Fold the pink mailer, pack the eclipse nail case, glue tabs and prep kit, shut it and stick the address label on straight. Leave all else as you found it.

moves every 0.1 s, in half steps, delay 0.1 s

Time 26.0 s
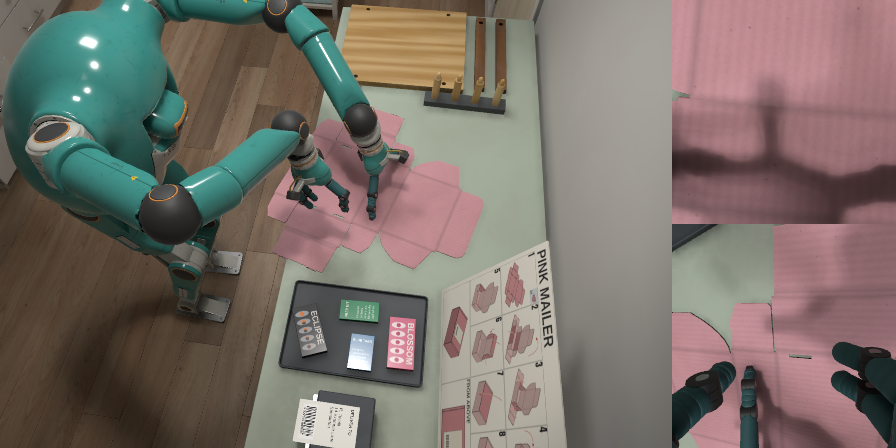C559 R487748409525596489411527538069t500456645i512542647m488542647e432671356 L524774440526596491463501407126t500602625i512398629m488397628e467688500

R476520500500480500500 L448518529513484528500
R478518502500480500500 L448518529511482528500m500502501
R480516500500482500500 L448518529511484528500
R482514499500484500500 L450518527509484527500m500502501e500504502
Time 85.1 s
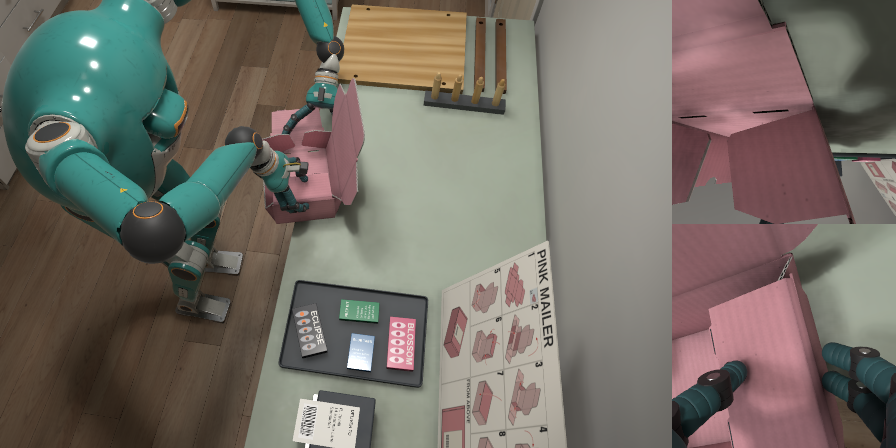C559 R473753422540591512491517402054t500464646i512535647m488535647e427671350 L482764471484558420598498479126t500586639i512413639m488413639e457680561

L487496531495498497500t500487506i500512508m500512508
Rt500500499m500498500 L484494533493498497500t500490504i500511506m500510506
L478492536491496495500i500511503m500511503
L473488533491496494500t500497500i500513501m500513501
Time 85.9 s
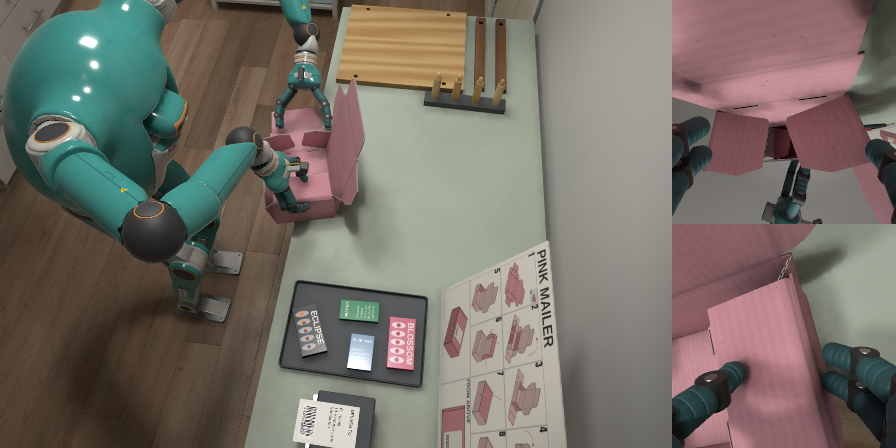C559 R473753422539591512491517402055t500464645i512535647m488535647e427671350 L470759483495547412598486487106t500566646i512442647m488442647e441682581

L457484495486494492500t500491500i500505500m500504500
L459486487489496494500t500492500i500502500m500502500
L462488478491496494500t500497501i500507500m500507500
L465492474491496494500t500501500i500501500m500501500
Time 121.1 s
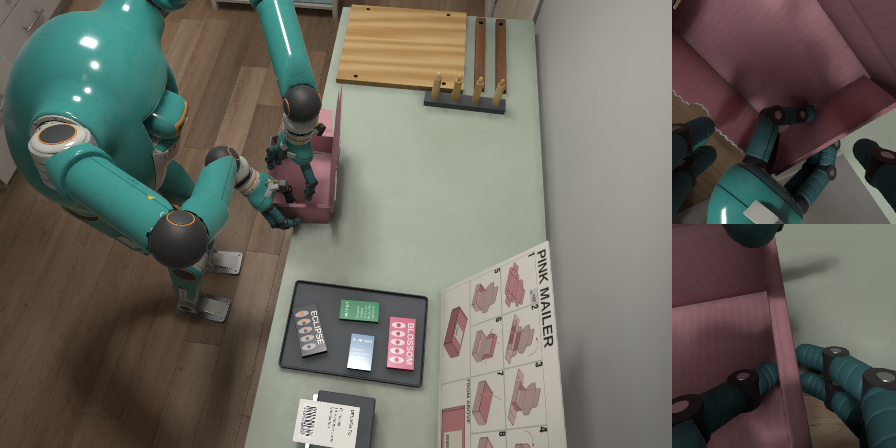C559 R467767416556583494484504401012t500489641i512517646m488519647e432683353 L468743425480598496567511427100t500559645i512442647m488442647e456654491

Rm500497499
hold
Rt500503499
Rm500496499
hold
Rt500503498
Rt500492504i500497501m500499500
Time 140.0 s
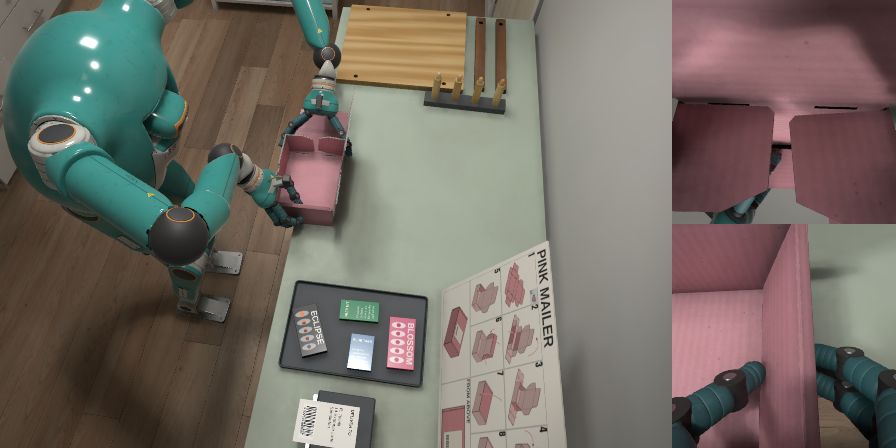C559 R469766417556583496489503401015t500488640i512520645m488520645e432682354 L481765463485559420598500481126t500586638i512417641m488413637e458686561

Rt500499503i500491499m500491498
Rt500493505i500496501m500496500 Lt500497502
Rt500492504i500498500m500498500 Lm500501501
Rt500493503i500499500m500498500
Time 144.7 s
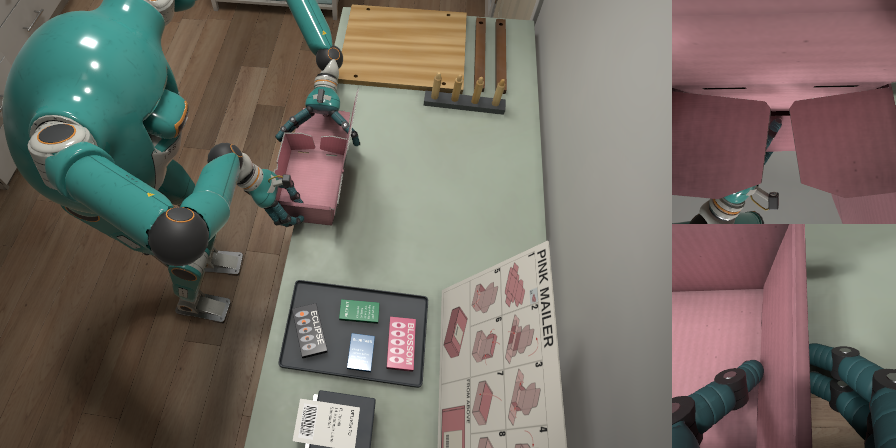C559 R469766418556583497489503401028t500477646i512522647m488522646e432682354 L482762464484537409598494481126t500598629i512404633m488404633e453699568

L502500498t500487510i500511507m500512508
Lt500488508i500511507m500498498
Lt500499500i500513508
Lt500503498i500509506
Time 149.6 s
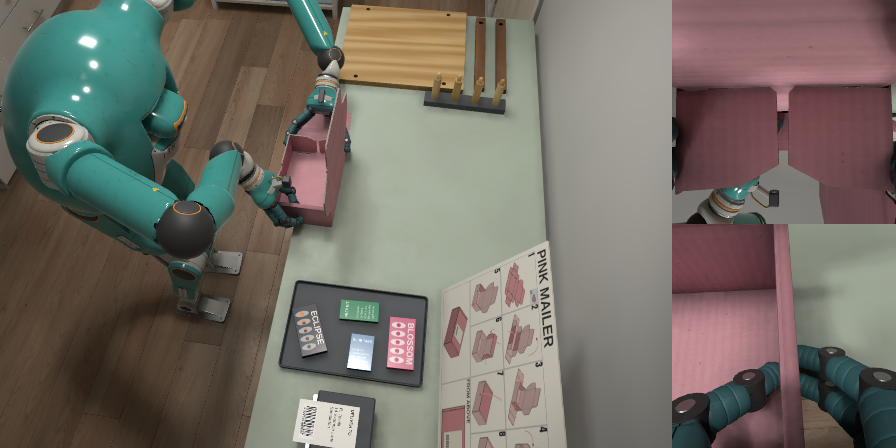C559 R469767415556582487482496402003t500492641i512512645m488512645e435683357 L482762464483537409598495480126t500580642i512421644m488422643e454699567

R498524500501500504500 Lt500483506i500521507m500514505
Rt500513493i500486494m500486494 Lt500483506i500519506m500514505
R498518500505498503500t500504498i500495498m500495498 Lt500494503i500506503m500504502
R498510498509494503500t500499500i500501500m500501500 Lt500501500i500499499m500499499
R498502498510494500500t500498500i500501500m500501500 Lt500502500i500497498m500497498
R500492498510494498500t500497500i500502500m500502500 Lt500502499i500497498m500497498
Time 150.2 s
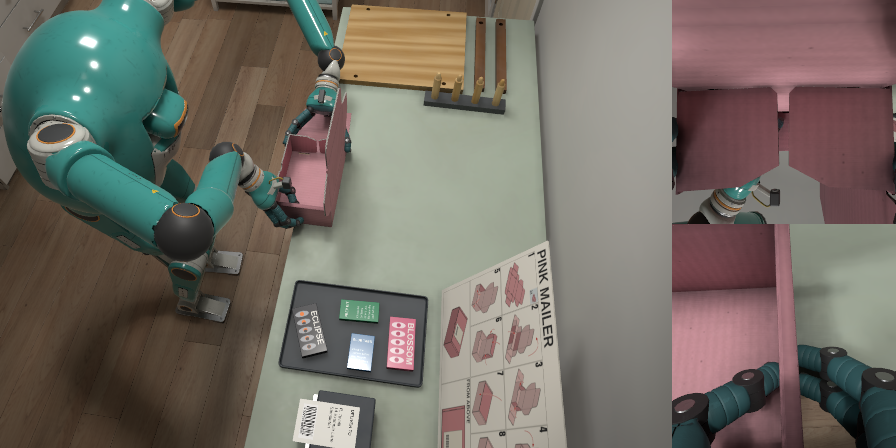C559 R469767415555583491484500401007t500491641i512514645m488514645e433683354 L482762464483537409598495480126t500582642i512419643m488420642e454699567

Lt500503498i500496497m500496497
R500496500 L500500500500500500500t500513490i500488492m500485491
Lt500521481i500478484m500478485
Rt500502500 Lt500519482i500482487m500481487
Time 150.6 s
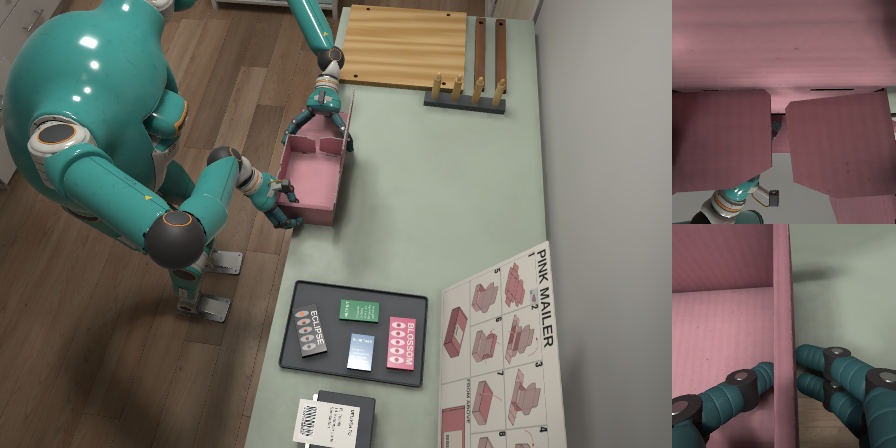C559 R469766415556583495486503401012t500487642i512516646m488517646e431682352 L482762464483537409598494480126t500590636i512411637m488410636e454699567

Rt500502499m500498499 Lt500509491i500490493m500491494
Rt500503499i500498499 Lt500502499i500496498m500497498
hold
hold
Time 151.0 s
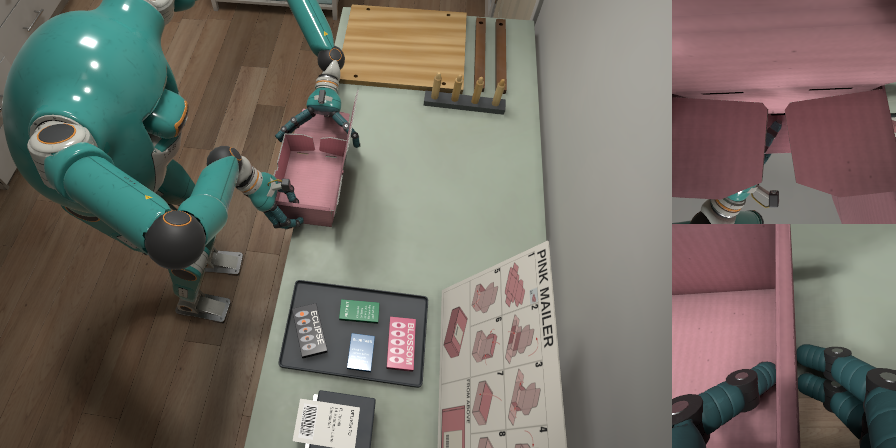C559 R469766415556583495486503401012t500488642i512516645m488516645e431682352 L482762464483537409598494480126t500601626i512397628m488397628e454699567

L500504500503498495500i500501500
R500502502t500503499 L502506500506498491500
R501502504m500498500 L502506498506498489500
R501500504 L502506498506496487500
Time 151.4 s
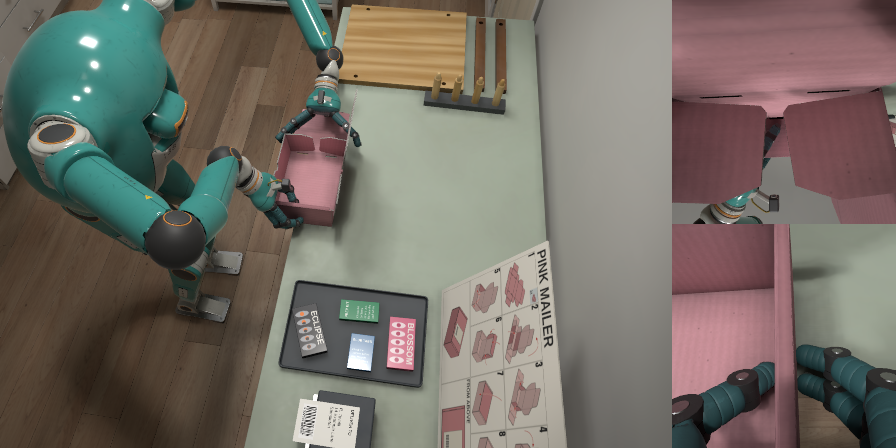C559 R469766415556583495486503401011t500489642i512516645m488516645e432682353 L483763464486541410598490481126t500602625i512398629m488397628e454698568

R501500504i500498500m500497500 L502506498508496486500
Rm500497499 L502504498506496489500
hold
L500502500502500498500
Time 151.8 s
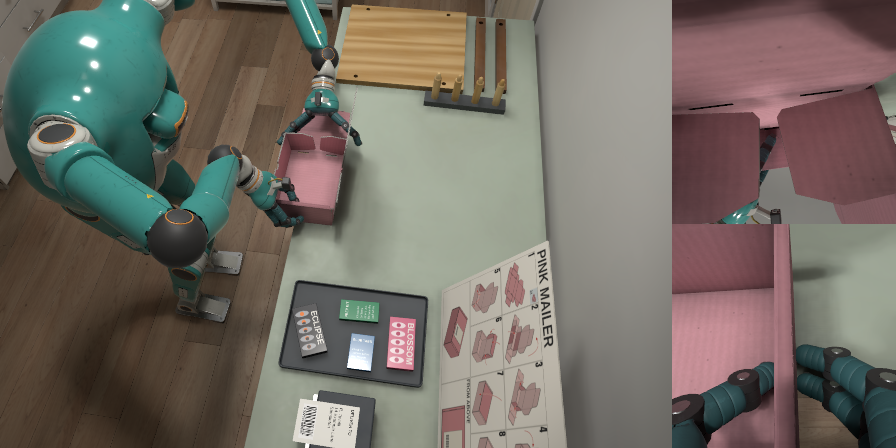C559 R469766416556583495486503401010t500489642i512516645m488516645e432682353 L483764463493545411597483483126t500602625i512399629m488397628e453696568

hold
hold
hold
hold
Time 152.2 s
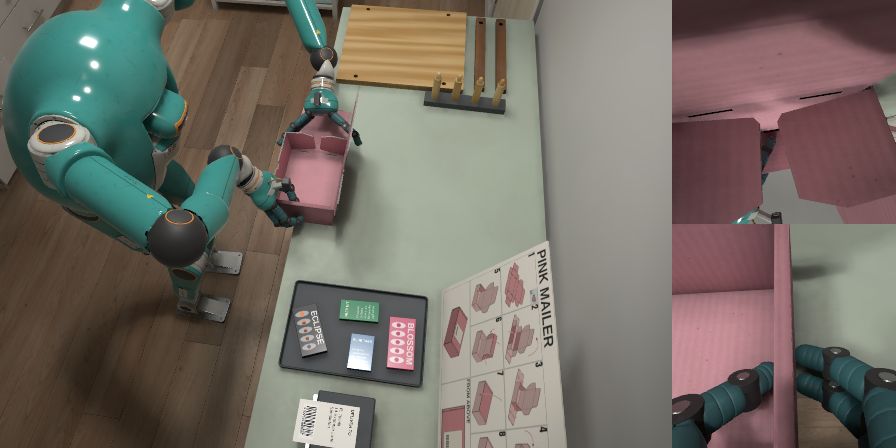C559 R469766416556583495486503401010t500489642i512515645m488515645e432682353 L483764463493546412597482483126t500602625i512399629m488397628e453696568

R500498500
Rt500502498
hold
hold
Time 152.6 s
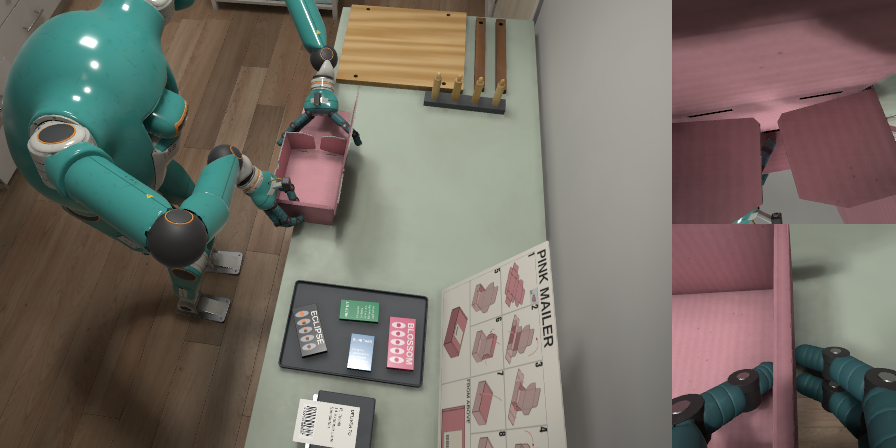C559 R469766416556583495486503401010t500489641i512515645m488515645e432682353 L483764463493546412597482483126t500602625i512399629m488397628e453696568

Rt500500499i500501499m500501499 Lt500491508i500510506m500510506
Lt500488511i500513509m500514509
Ri500502500 Lt500488510i500513508m500513508
Ri500501500m500501500 Lt500486510i500511507m500512508
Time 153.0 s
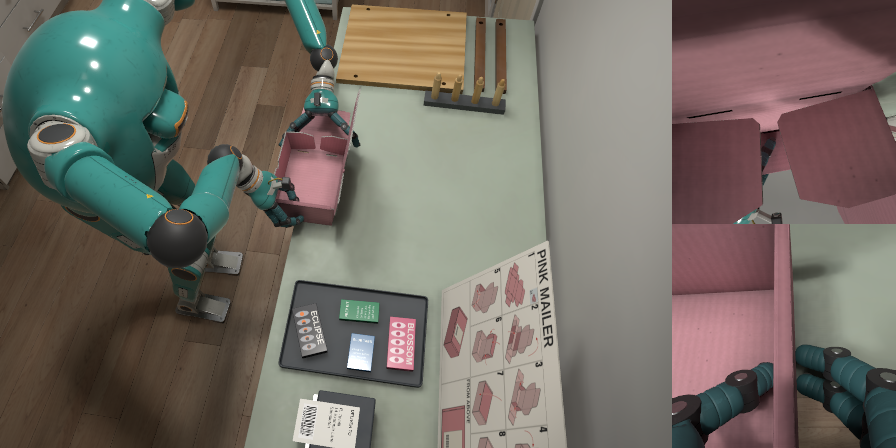C559 R469766416556583495486503401012t500487641i512517645m488517645e432682353 L483764463493546412597482483126t500594633i512408636m488407635e453696568

Rt500501500 Lt500485510i500511507m500512508
Lt500497502i500502501m500501500
Rt500501500 Lt500495502i500505502m500503501
Rm500498500 Lt500491503i500509503m500506502
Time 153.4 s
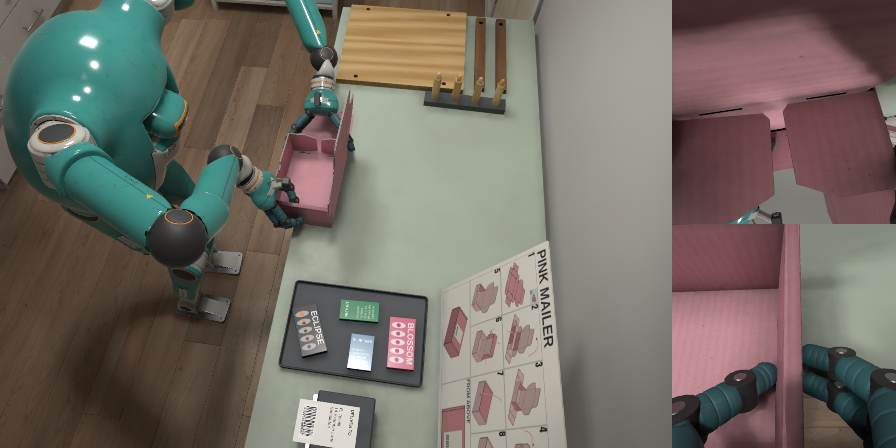C559 R469766416556583495486503401015t500487641i512519645m488519645e432682353 L483764464493546411597482483126t500585640i512414640m488414639e453696568

Rt500501500 Lt500488505i500511505m500509504
Rm500497500 Lt500488505i500513505m500509504
Ri500497500 Li500512505
Ri500497499 Li500512505m500504502
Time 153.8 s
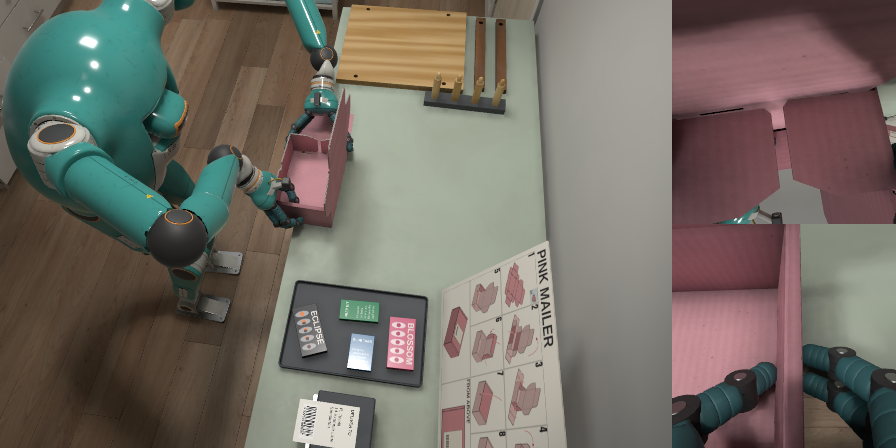C559 R469766416556583495486503401015t500487642i512519646m488519646e432682353 L483764464493546412597482483126t500581641i512417640m488420641e453696568

Ri500496499m500497499
Li500512506
Rt500502499m500496499 Li500513506
Ri500496499
hold
Ri500495499
Lt500491504i500514506
Rt500502499m500496498
Ri500495498
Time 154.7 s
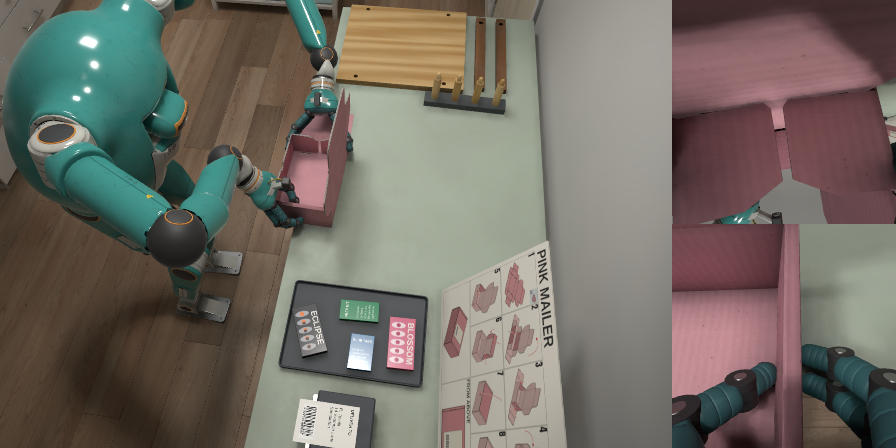C559 R469766416556583495486503401014t500487642i512518646m488518646e432682353 L483764464493546412597482483126t500581641i512417641m488420642e453696568

Rm500496498
Rt500502499m500496499 Li500515506
Rm500496499
hold
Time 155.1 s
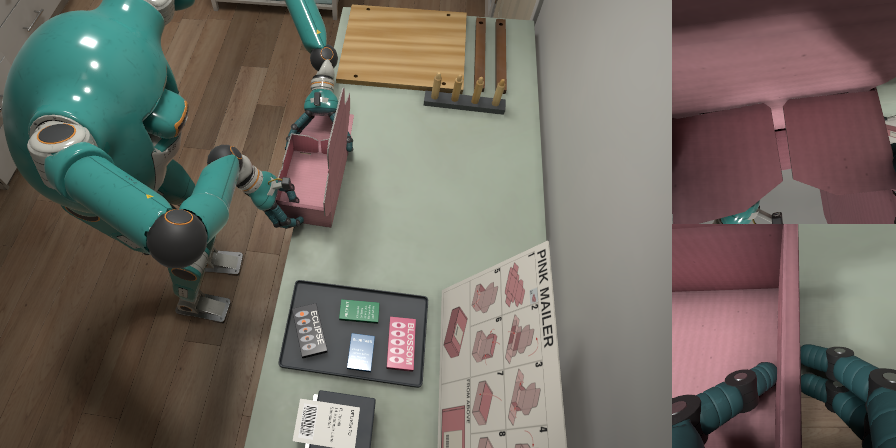C559 R469766416556583495486503401013t500487641i512518645m488518645e432682353 L483764464493546412597482483126t500581641i512417641m488420642e453696568

Rt500502499
hold
Lt500492504m500502501
Rm500496499 Lt500494503i500514506m500500501
Li500513505
Lt500495502i500512505m500499500
Lt500494503
Lt500495502i500511505m500504501
Lt500496502
hold
Lm500501501
hold
Li500509504
Ri500495499
Lt500496502i500508504m500502501
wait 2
Lm500503501
hold
Li500508503
hold
Li500507503
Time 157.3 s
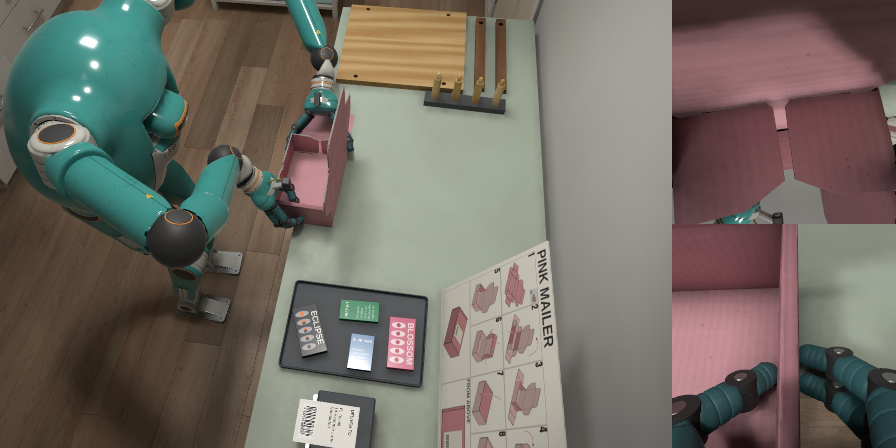C559 R469766416556583495486503401013t500488641i512517645m488517645e432682353 L483764464492546412597482482126t500583640i512418641m488421643e453696568

Rt500503500
hold
Rm500497500
Rt500502499 Li500506503m500502501
Rt500501499 Lt500496502m500501501
hold
Rm500497499 Li500506503
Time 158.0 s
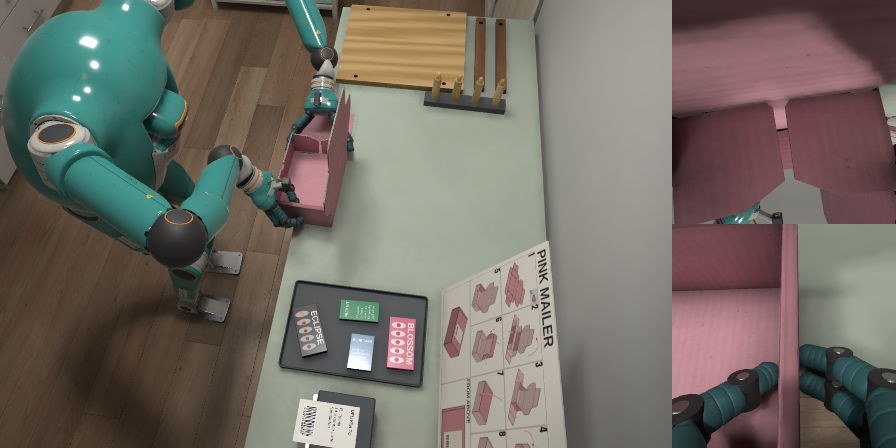C559 R469766416556583495486503401012t500488641i512517645m488517646e432682353 L483764464492546412597482482126t500583640i512417641m488420643e453696568

Rt500501499i500496498
hold
Rm500497498
Rt500501499
Lt500497502i500505502
hold
Rt500500499 Li500504502
Lt500496502
Rt500501500
Rm500498500
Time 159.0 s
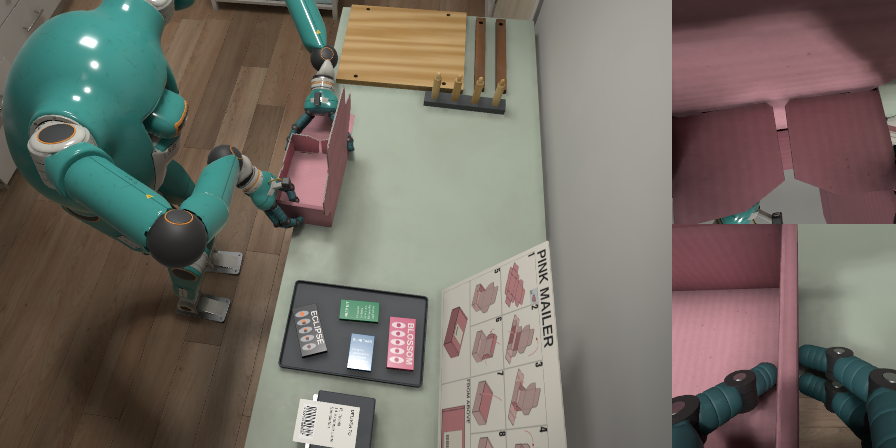C559 R469766416556583495486503401013t500487641i512517645m488517645e432682353 L483764464492546412597482482126t500584640i512417641m488420643e453696568

hold
hold
Ri500496499
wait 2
Ri500496499 Lm500498499
Lm500497499
Lm500497498
Lm500498499
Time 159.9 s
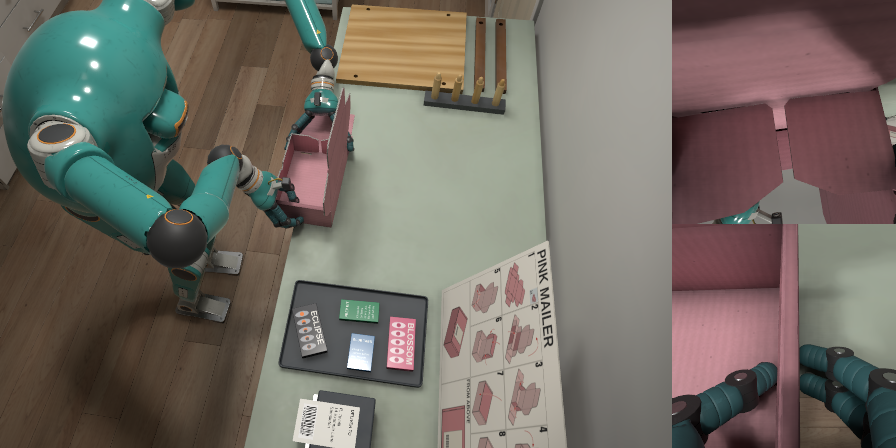C559 R469766416556583495486503401013t500487641i512518645m488518645e432682353 L483764464493546412597482483126t500583640i512417641m488417642e453696568

Lm500501500
Rt500502499 Lt500497502m500502501
hold
hold
Ri500496500m500497499
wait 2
R500500500t500501501i500494498m500494499
R500500498t500511497i500486495m500487496
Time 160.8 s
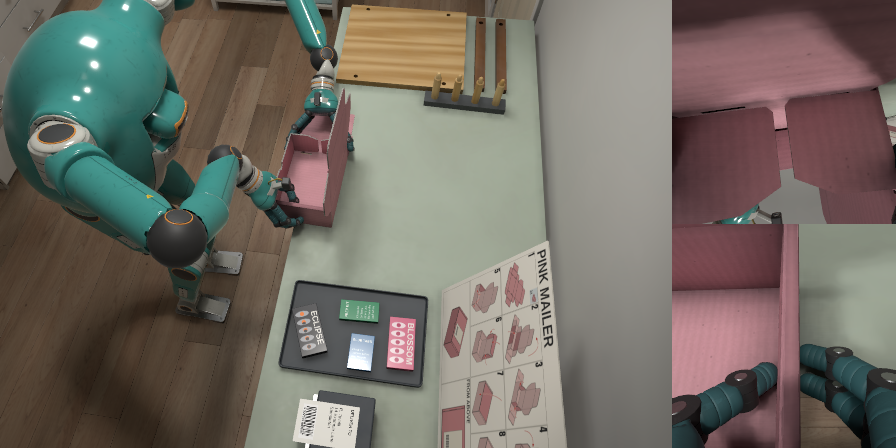C559 R469766416556583495486503401013t500488641i512518646m488518645e432682353 L483764464493546412597482483126t500584641i512417641m488418641e453696568

R499500496500502500500t500519491i500480491m500481492
Ri500482492
R500500498500502500500t500517491i500482493m500482493
hold
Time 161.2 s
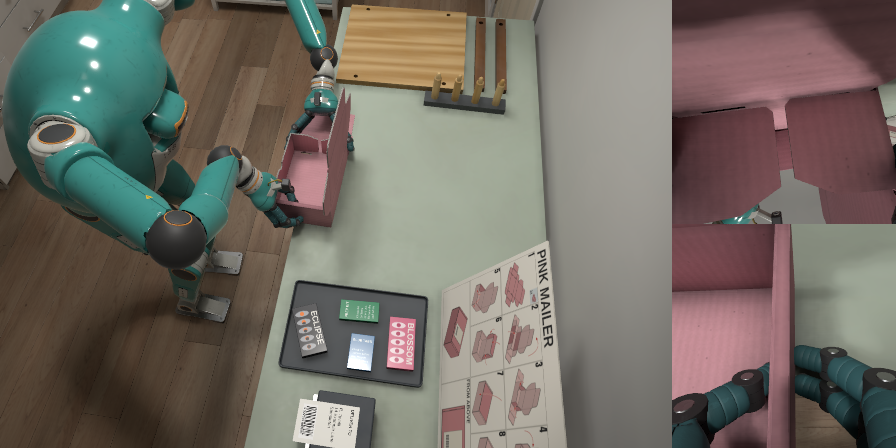C559 R469766415556583494485503401004t500492641i512513644m488513644e432682353 L483764464493546412597482483126t500584641i512417641m488418641e453696568

R500498498500502500500
Rt500518491
hold
hold
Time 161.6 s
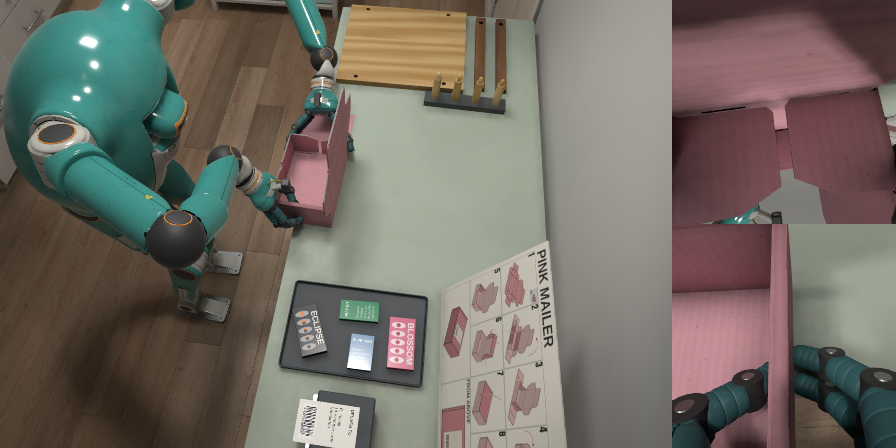C559 R469766415556583493484503401004t500492642i512513645m488513645e432682353 L483764463493546411597482483126t500584641i512417641m488418642e453696568

hold
R500504500
R500508500498502500500
R500508500496504503500
R500508500496504503500
R500510500496502501500
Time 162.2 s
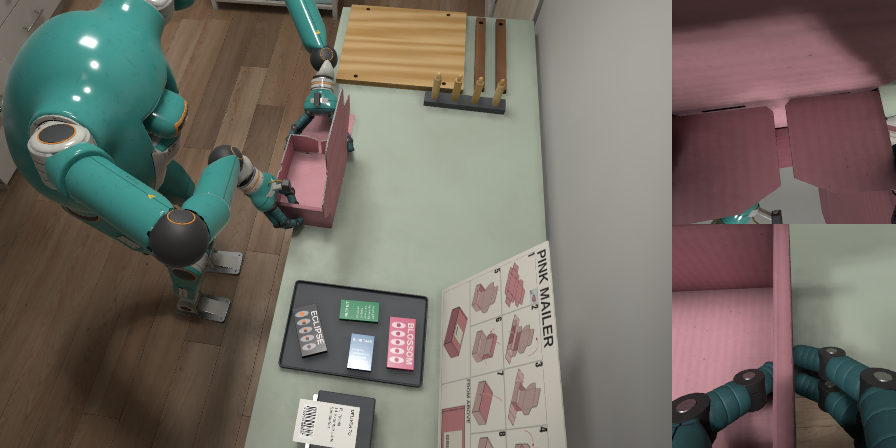C559 R469767415555583491482501402004t500492642i512513645m488513645e433683354 L483764463493546412597482483126t500583641i512417641m488418642e453696568

R498514500496502501500
R498516500496502503500
R498518500496502503500e510504512
R498518500498502502500
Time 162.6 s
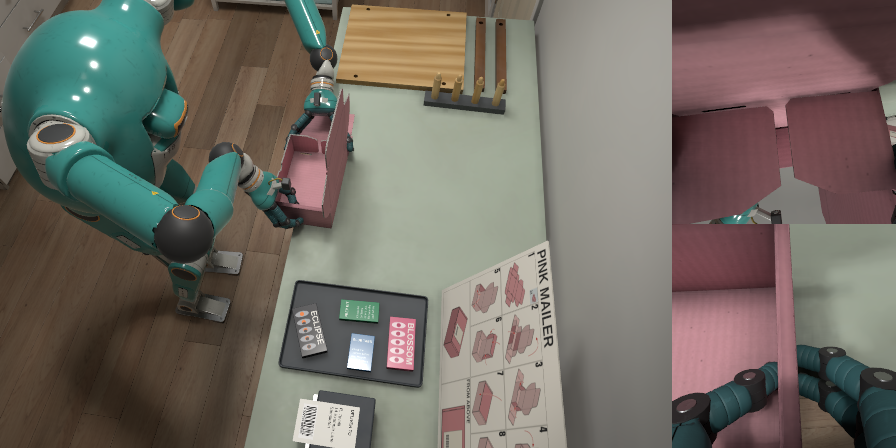C559 R469767415555582487481498402003t500493641i512513645m488513645e435683357 L483764463493546411597482483126t500584641i512417641m488418642e453696568

hold
hold
Lt500504497i500500501m500502501
Li500500501
Lt500504497i500501500
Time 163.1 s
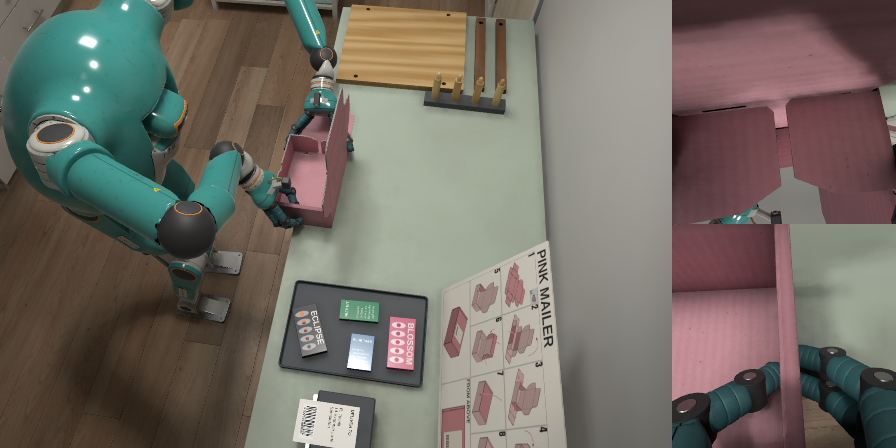C559 R469767415556582486480497402003t500493641i512513645m488513645e435683357 L483764463493546411597482483126t500585639i512416641m488419642e453696568

Lt500502499i500501500
Lt500500501
Lt500499501m500501501
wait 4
Lm500501500
L504502499m500500499
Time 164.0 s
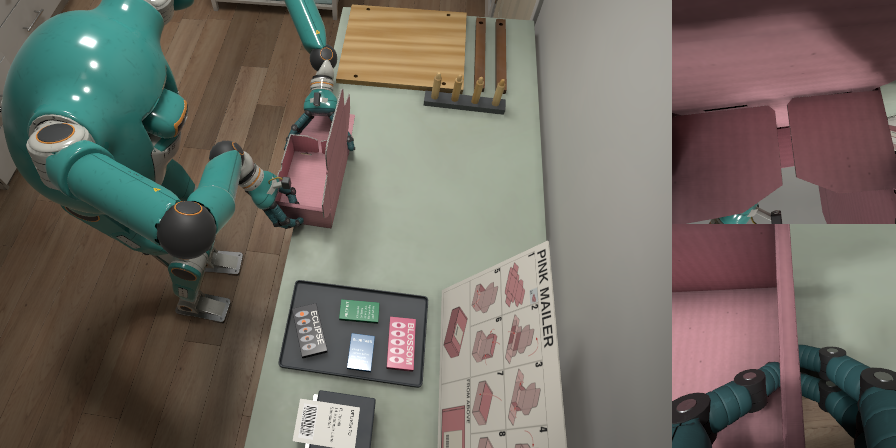C559 R469767415556582486480497402003t500493641i512513645m488513645e435683357 L483764463493546412597482483126t500587639i512417641m488419642e453696568

Lm500499499
hold
R498518498 Lm500500501
hold
Lt500502498i500495496m500494496
Lt500510491i500485489m500485490
Lt500512490i500484489m500484489
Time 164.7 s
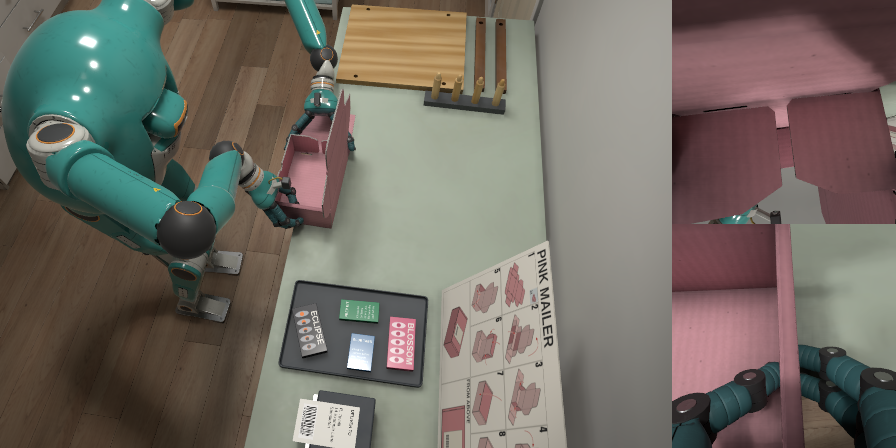C559 R469767415556582486480497402003t500493641i512513645m488513645e435683357 L483764463493546412597482483126t500588638i512415640m488415640e453696568

Li500489493
hold
hold
hold
